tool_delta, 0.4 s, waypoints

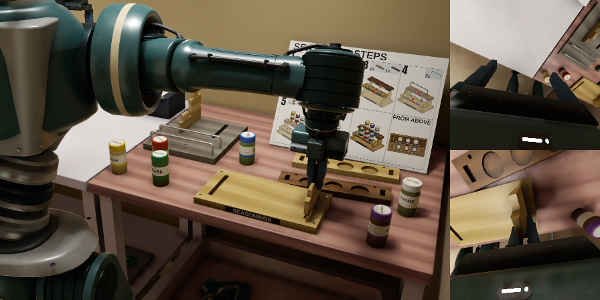R 204 546 941, 1 100 0, 91 0 -40, 9. L -397 327 1284, 0 100 0, 99 0 -16, 110. Base. Camera 1446, 1 45 89, 100 -2 0

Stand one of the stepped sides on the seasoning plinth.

R498499523500501500491 L500500500 B500500500
